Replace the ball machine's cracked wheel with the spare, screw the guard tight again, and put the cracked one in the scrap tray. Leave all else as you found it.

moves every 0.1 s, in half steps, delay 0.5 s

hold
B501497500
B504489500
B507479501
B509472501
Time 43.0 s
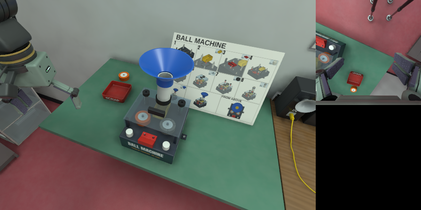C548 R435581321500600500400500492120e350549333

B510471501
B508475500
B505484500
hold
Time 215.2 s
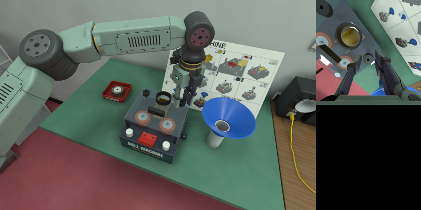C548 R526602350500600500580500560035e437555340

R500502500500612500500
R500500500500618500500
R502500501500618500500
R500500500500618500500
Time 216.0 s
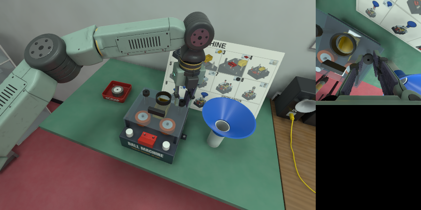C548 R526602350500600500600500506026e438558341

R500500500500618500500
R500500500500616500500
R500500500500616500500
R502500501500616500500
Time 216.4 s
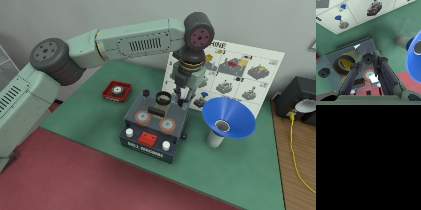C548 R526602350500600500569500427026e438561342

R502500501499616502500
R502500501500616500500
R500500500500618500500
R502500501500616500500
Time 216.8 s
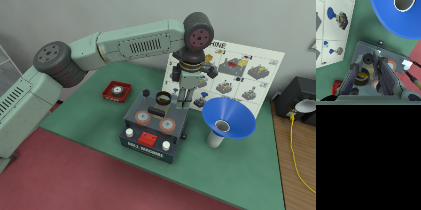C548 R526602350500600500489500401026e439564343

R502500501500618500500
R502500501500616500500e498498499
R502500501500618500500
R502500501500618500500
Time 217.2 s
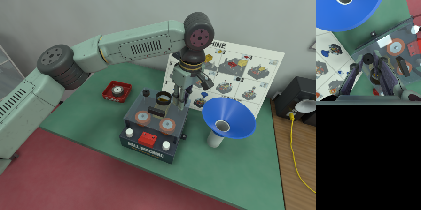C548 R526602350500600500417500444026e439566343

R502500501500618500500
R502500501500616500510
R502500501500578500500
R500500500500534500500
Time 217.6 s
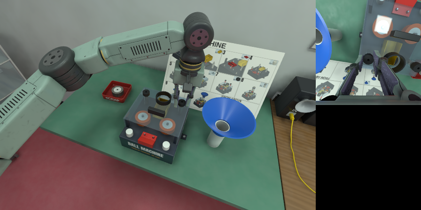C548 R526602350500600500404500526026e440567344

hold
R500500500500496500500
R500500500500460500500
R500500500500416500500
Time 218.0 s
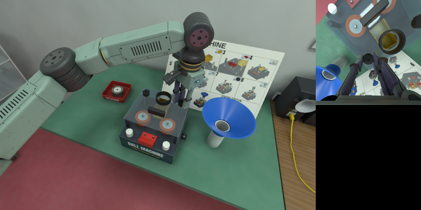C548 R526602350500600500457500590027e440568344

R500500500500390500500
R500500500500384500500
R500500500500384500500
R500500500500382500500
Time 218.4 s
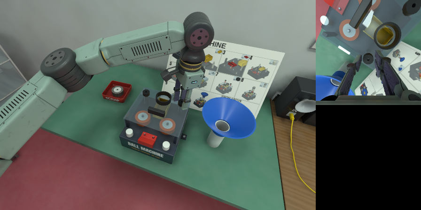C548 R526602350500600500470500595036e440568344

R500500500500382500500
R500500500500382500500
R500500500500382500500
R500500500500384500500
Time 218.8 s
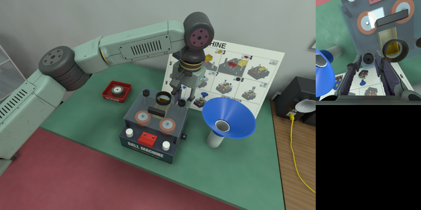C548 R526602351500600500409500542036e440566343

R500500500500384500500
R500498500500382500500
R500498500500382500500
R500500500500384500500
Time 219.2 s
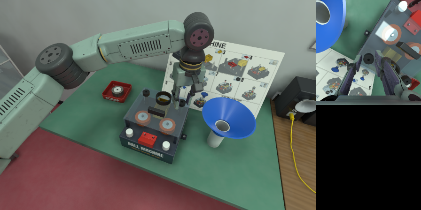C548 R526602350500600500406500467036e439564343

R500500500500384500500
R499500502500384500500
R500500500500382500500
R500500500500384500500
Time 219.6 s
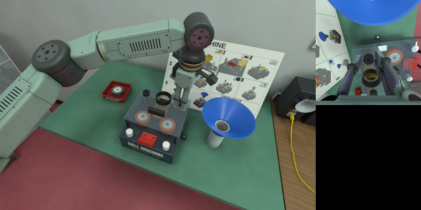C548 R526602350500600500464500407036e439562342

R500500500500382500500e497476490
R498500499500384500500e497484493
R500498500500384500500e500500500
R500500500500384500500
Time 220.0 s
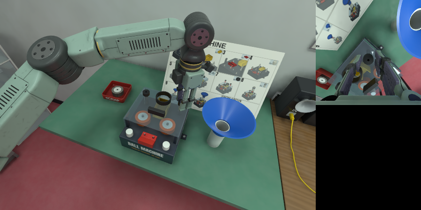C548 R526602350500600500547500412036e438559341

R500500500500384500500
R500500500500386500487e502504501
R500500500500422500500
R499504502500466500500
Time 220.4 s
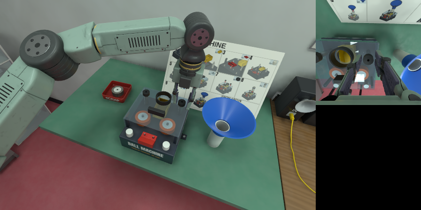C548 R526602350500600500598500479036e437555340

hold
hold
hold
R502502501500550500500
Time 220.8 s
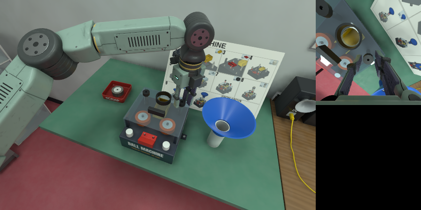C548 R526602350500600500580500560035e437555340

R502500501500598500500
R502500501500614500500
R502500501500616500500
R502500501500622500500
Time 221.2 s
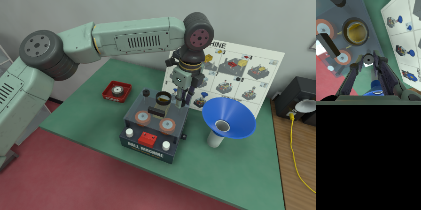C548 R526602350500600500570500571026e437555340

R502500501500620500500
R502500501500618500500
R502500501500616500500
R503500500500618500500
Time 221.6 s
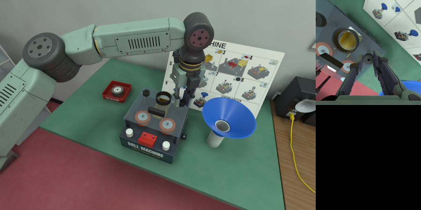C548 R526602350500600500597500524026e438558341

R501500498500616500500
R500500500500618500500
R500500500500616500500
R500500500499616502500
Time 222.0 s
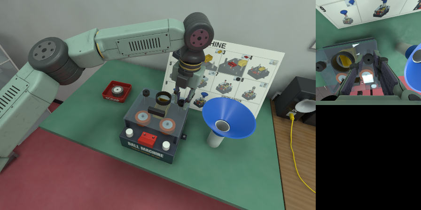C548 R526602350500600500580500440026e438561342

R500500500499616502500
R500500500500618500500
R500500500500618500500
R500500500500618500500
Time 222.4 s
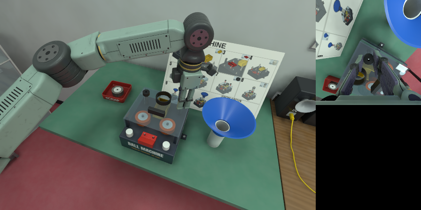C548 R526602350500600500506500400026e439563343

R500500500500616500500
R499500502500616500500
R499500502500616500500e500496500
R499500502500618500500
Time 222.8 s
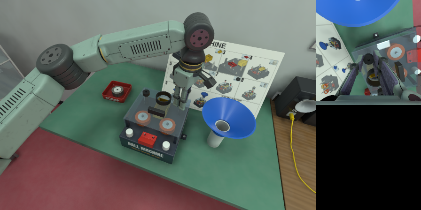C548 R526602350500600500429500430026e439566343

R499500502500618500500
R500500503500618500500
R500500503500610500510
R500500503500568500500
